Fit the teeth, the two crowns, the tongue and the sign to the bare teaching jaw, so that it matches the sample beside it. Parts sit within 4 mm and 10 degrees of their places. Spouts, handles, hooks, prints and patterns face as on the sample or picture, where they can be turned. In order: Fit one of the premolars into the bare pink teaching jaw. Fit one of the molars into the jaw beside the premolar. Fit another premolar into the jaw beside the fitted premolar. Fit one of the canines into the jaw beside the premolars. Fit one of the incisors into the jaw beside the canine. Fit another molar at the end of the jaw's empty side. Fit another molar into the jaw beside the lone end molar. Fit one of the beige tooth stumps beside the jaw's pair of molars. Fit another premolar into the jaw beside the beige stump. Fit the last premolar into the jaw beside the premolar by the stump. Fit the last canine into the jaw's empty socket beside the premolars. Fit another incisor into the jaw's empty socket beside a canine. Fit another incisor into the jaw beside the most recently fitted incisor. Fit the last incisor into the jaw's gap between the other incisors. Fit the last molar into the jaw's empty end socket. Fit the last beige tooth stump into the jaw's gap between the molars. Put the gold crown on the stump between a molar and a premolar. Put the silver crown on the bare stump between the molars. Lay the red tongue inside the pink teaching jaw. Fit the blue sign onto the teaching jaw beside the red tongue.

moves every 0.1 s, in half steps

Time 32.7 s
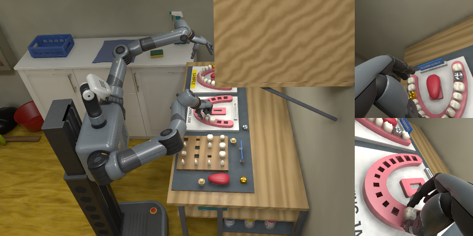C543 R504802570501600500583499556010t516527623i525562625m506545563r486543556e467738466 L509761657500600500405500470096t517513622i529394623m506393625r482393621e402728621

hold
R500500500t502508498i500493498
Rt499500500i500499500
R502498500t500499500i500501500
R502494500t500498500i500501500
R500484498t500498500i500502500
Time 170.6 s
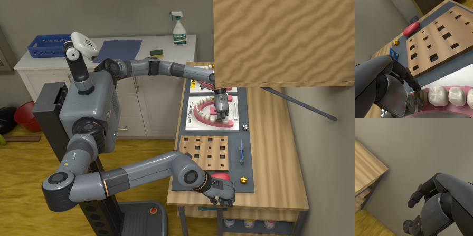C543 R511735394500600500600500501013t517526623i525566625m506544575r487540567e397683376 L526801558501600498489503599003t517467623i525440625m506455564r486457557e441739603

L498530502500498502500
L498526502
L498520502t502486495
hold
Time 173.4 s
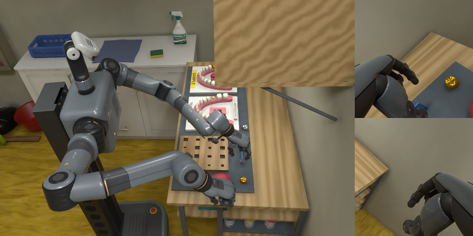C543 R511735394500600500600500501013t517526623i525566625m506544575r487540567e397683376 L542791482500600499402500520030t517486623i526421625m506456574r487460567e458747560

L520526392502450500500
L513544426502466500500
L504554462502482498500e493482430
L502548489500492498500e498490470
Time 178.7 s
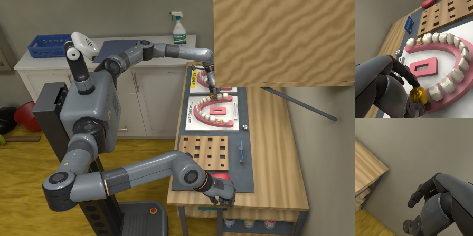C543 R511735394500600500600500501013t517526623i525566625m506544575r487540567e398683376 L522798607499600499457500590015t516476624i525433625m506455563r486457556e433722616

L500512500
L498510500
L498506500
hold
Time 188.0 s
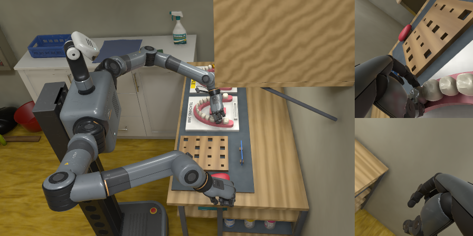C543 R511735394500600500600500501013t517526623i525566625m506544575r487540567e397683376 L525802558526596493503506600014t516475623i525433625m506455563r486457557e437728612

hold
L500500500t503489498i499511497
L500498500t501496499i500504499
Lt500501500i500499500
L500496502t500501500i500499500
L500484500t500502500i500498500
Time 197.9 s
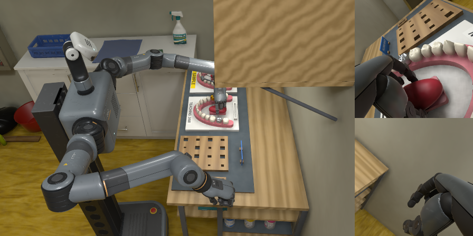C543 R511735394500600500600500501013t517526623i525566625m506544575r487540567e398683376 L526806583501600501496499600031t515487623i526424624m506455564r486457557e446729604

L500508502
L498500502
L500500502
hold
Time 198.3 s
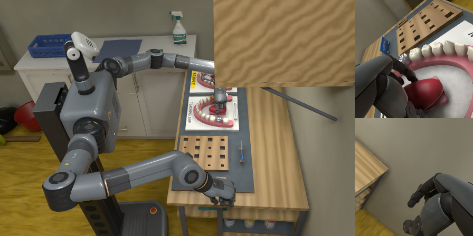C543 R511735394500600500600500501013t517526623i525566625m506544575r487540567e398683376 L526805583500600501496499600031t516487623i526423624m506455564r486457557e446728605

hold
hold
L500500500t503488499i499512498
L500498500t501496500i500504500
Lt500501500i500499500
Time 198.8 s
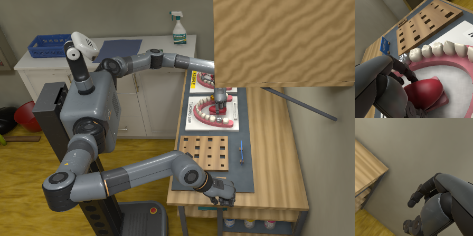C543 R511735394500600500600500501013t517526623i525566625m506544575r487540567e398683376 L526805583500600501496499600031t516487623i526423624m506455564r486457557e446728605

L500496502t500501500i500499500
L500488500t500502500i500498500
L500478500t500502500i500498500e498484509
L500460500t500506500i500495500m500500502r500501501e497474513
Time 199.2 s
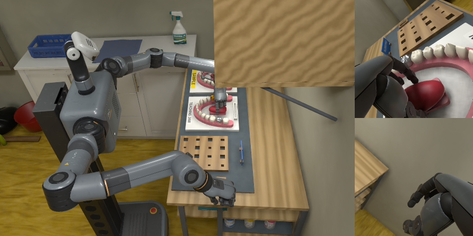C543 R511735394500600500600500501013t517526623i525566625m506544575r487540567e398683376 L526804583500600501496499600035t516489623i527420625m506455564r486457557e445727606

L498446500t501506500i501493500m500501505r500501505
L498444500m500502507r500503507
L498454500m500501507r500502507
Li500498500m500500506r500501505
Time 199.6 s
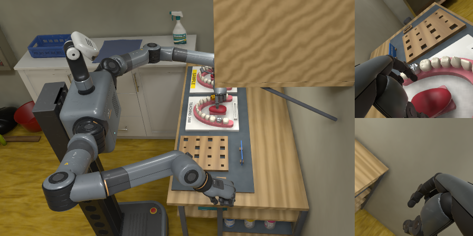C543 R511735394500600500600500501013t517526623i525566625m506544575r487540567e398683376 L526792583500600501496499600043t516495623i527414625m506457571r487460563e443721609

L502500500r500500503
hold
Lm500500501
hold
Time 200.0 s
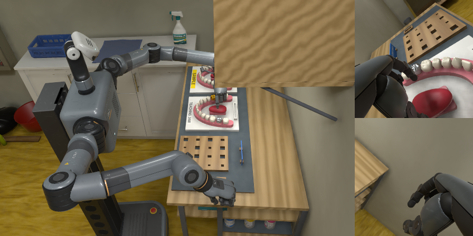C543 R511735395500600500600500501013t517526623i525566625m506544575r487540567e398683376 L526792583500600501496499600044t516495623i527413625m506456574r487460566e444721609

hold
Li500499500m500500501
Lt500504501i501494501m500499512
Lt500510500i501488500m500485534
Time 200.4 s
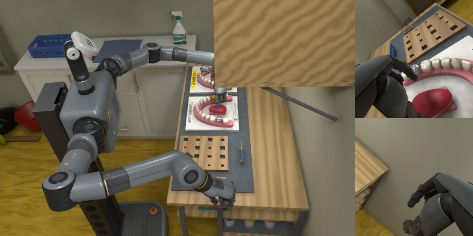C543 R511735394500600500600500501013t517526623i525566625m506544575r487540567e398683376 L526792583500600501496499600046t516496623i527411625m506457577r487460566e444722609

Lt501515499i501487500m500462546
Lt501514498i501488498m500442536
Lm500455516
Lm500473502
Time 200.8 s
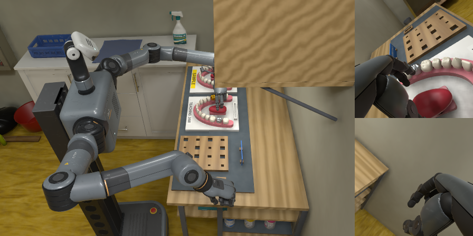C543 R511735394500600500600500501013t517526623i525566625m506544575r487540567e398683376 L526792583500600501496499600096t517512622i529395624m506405625r487460566e444722609

Lm500488500
Lm500493500
L501498494500496500500t500495502i499509501m500509500
L504494481500490500500t500489502i499515501
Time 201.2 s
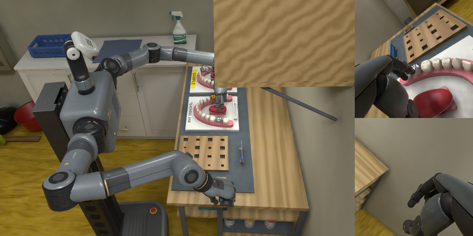C543 R511735394500600500600500501013t517526623i525566625m506544575r487540567e398683376 L526792583500600501496499600096t517513622i529395624m506394625r487460566e443721609

L511492457498478500500t500489502i499514501m500512500
L519494426498462500500t500489500i499512500m500510500
L526496399500448500500t500489500i499512500m500512500e495486507
L530498379500438500500t500490500i499511500m500512500
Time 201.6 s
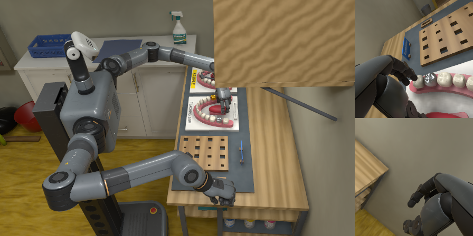C543 R511735395500600500600500501013t517526623i525566625m506544575r487540567e398683376 L529791571500600501474499596072t517500624i527413625m506410625r487460566e442720610

L533498375500436498500t499488500i499511500m500512500
L530500379498438498500t499489500i499512500m500512500
L527500386498442498500t500490500i499512500m500512500e528516469
L528500382498442498500t500490500i499506500m500512500e529558453
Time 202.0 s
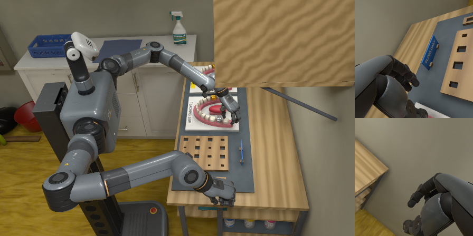C543 R511735394500600500600500501013t517526623i525566625m506544575r487540567e398683376 L537790542499600501429499570040t517485624i526429625m506427625r487460566e448720606

L531500375500436498500t500490500i499506500m500505500e536578429
L533500375499434496500t500490500m500504500
L534500378499438496500t500498499i500504499m500502499
L526510399500448498500t500499500i500501500m500502500
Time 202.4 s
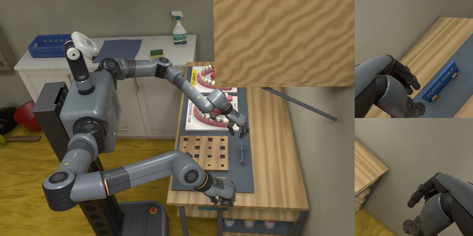C543 R511735395500600500600500501013t517526623i525566625m506544575r487540567e398683376 L543790518499600499406499535024t517475624i525435625m506433625r487460566e457734587

L520518422502458498500t500499500
L511524457502474498500t501493499i500503499m500503499r500500499
L505524485t500498500i500500499m500501500r500500501
L500516500t500498500i500499500m500499500
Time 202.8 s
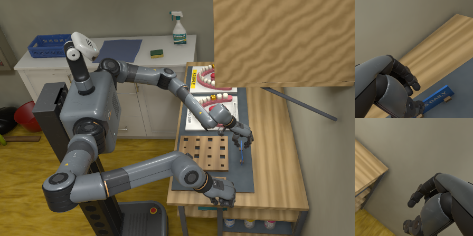C543 R511735394500600500600500501013t517526623i525566625m506544575r487540567e397683376 L547795504500600500401500510018t517471623i525437624m506436624r487460566e460739573

Lr500500501
Lm500499500
hold
hold
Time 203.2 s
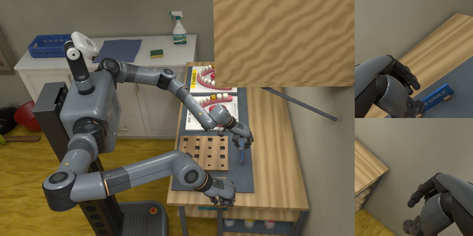C543 R511735395500600500600500501013t517526623i525566625m506544575r487540567e398683376 L547796504500600500401500510021t517472624i525435625m506435624r487460567e460739573

hold
L500518502t500499500i500501500
L502534500t500494499i500503499m500502499r500500499
L502538498t500498500i500502500m500502500r500500499e498508490
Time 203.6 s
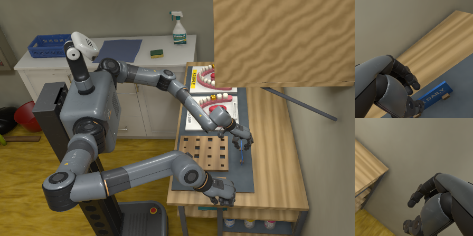C543 R511735395500600500600500501013t517526623i525566625m506544575r487540567e398683376 L547799504500600500401500510018t517470623i525436624m506435624r487460567e459741572

R500500498 L500530500t500496499i500502500
L500520500t501492498i500504499m500504499r500500498
L498510502t500501500i500501500m500501500r500500501
Li500499500r500500501
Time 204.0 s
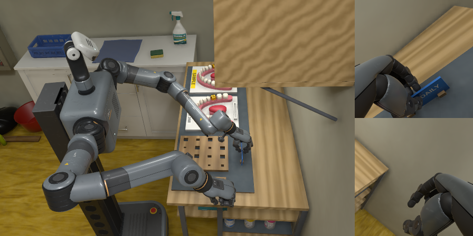C543 R511735394500600500600500501013t517526623i525566625m506544575r487540567e397683376 L547804504500600500401500510009t518464622i525439624m506439624r487460565e459742571

R500500502 L500500500i500498501m500498501
hold
R500500500
Lt500498500i500503500m500503500
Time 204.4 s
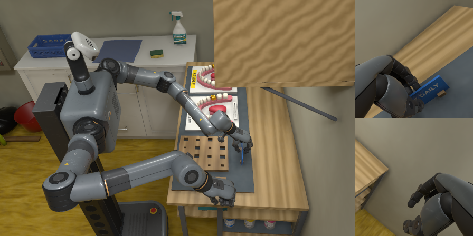C543 R511735394500600500600500501013t517526623i525566625m506544575r487540567e398683376 L547804504500600500401500510016t517469623i525437625m506437624r487460567e459742571

Lt500496500i499505500m500505500
Li499506500m500505500
Lt500497501i499506500m500505500
Lt500497501i499506500m500505500
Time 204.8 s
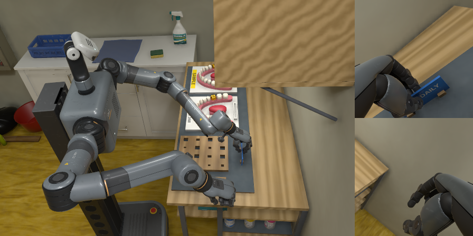C543 R511735394500600500600500501013t517526623i525566625m506544575r487540567e398683376 L547804504500600500401500510006t517465623i524443625m506442625r487460567e459742571

Lt500496500i499506500m500505500
Lt500494500m500505500
Lt500497499i500503499m500501499
Lt501493497i500504498m500502498r500500499
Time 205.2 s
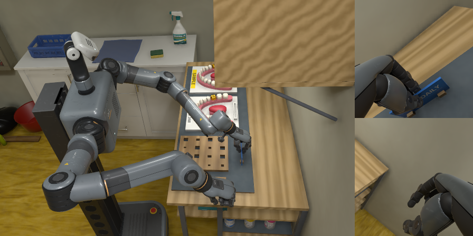C543 R511735394500600500600500501013t517526623i525566625m506544575r487540567e398683376 L547804504500600500401500510001t517464624i524447625m506446625r487460567e459742571

Lt501489495i500505497m500503497r500500497
L500498500t501488496i500506498m500504498
L500486500t501489497r500500497
L500468502r500500497
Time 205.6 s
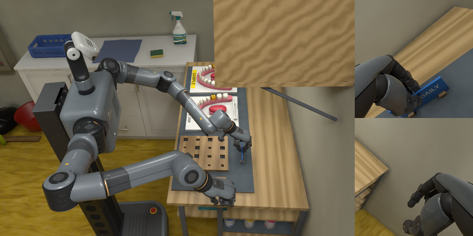C543 R511735394500600500600500501013t517526623i525566625m506544575r487540567e398683376 L547802504501600500401501510000t517462623i524446625m506446624r487460563e459741571

L500438508i499507497r500500497
L499416525r500500497
L501418563e496462560
L503436600r500499497e484464579
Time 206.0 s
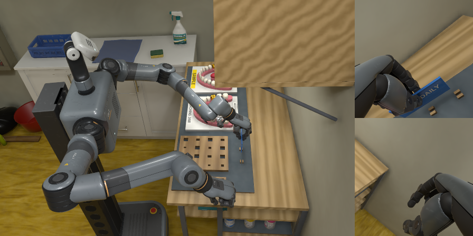C543 R511735394500600500600500501013t517526623i525566625m506544575r487540567e397683376 L547788510501600500401501510000t517462624i524447625m506446624r487460560e459735580

L504464626e469472586
L504488636e462480580
L505500638r500499498e456484573
L504500636e455480567
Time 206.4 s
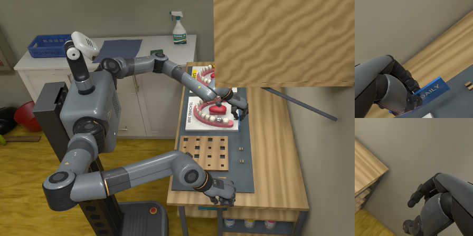C543 R511735395500600500600500501013t517526623i525566625m506544575r487540567e398683376 L548783543500600500401500510000t517462624i524447625m506446624r487458557e451730598

L502500636e459478558
L504500634e459476549
L505508628e465480538
L504518616e473484528
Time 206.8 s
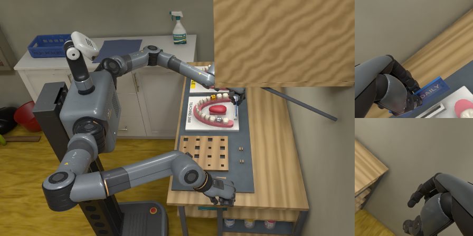C543 R511735394500600500600500501013t517526623i525566625m506544575r487540567e398683376 L549784572500600500401500510000t517462624i524447625m506446624r487458556e442726609

L503538583e482500514
L502550549502498500500
L502546518
R500500498 L500530502
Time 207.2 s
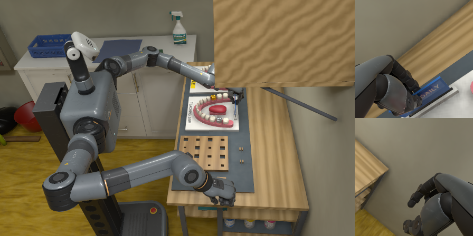C543 R511735395500600500600500501013t517526623i525566625m506544575r487540567e398683376 L549793581500600500400500510000t517462624i524447625m506446624r486458556e440727610

L500512498500500500500
L498504500
hold
hold
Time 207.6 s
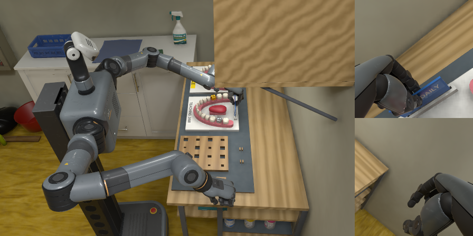C543 R511735394500600500600500501013t517526623i525566625m506544575r487540567e397683376 L549795581500600500400500510000t517462624i524447625m506446624r486458556e440728610

L500500500499500496500
L500502500499498494500
L498504500499498494500
L498508500499498494500
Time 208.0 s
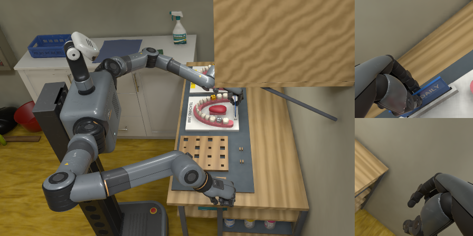C543 R511735394500600500600500501013t517526623i525566625m506544575r487540567e397683376 L549796581504600499400504509000t517462624i524447625m506446624r487458556e439729610

L500510500
L500512500
L500512500
L500510498
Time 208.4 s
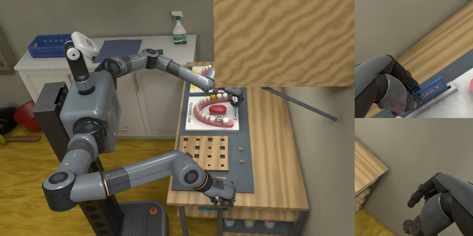C543 R511735394500600500600500501013t517526623i525566625m506544575r487540567e397683376 L549798581505600499400505508000t517462624i524447625m506446624r486458556e439731610

L500506500
hold
hold
hold
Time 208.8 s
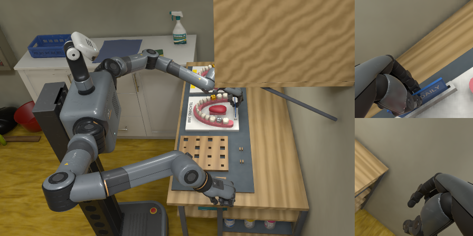C543 R511735394500600500600500501013t517526623i525566625m506544575r487540567e397683376 L549799581505600499400505508000t517462624i524447625m506446624r486458556e439731610

L500508500t503486495i499509496m500506497r500499500
L500514500t503485494
L500516500
L498518500
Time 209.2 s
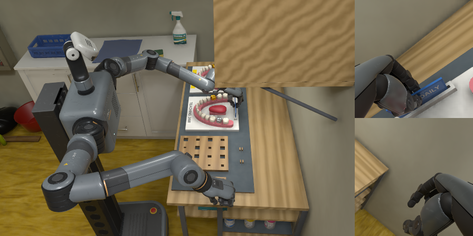C543 R511735394500600500600500501013t517526623i525566625m506544575r487540567e397683376 L550799581506600499401506508000t517462623i524447625m506446623r486457556e439732609

L498520500
hold
L498516500
L498512500
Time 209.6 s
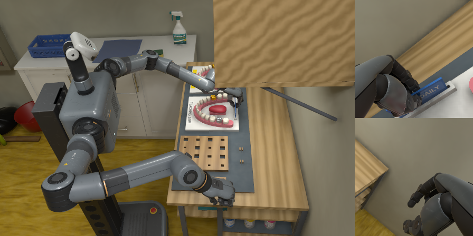C543 R511735394500600500600500501013t517526623i525566625m506544575r487540567e397683376 L550799581506600499401506508000t517462623i524447624m506446623r486457556e439732609

hold
hold
L498512500
hold
